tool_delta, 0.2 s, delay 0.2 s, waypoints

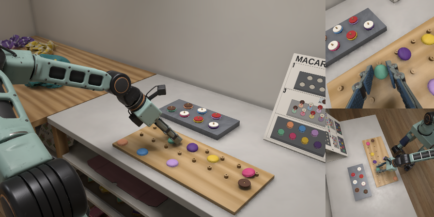R 15 583 987, 56 78 28, 44 0 -90, 35. Camera 1421, -1 44 90, 100 3 0

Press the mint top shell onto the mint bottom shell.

R538467480508494487498
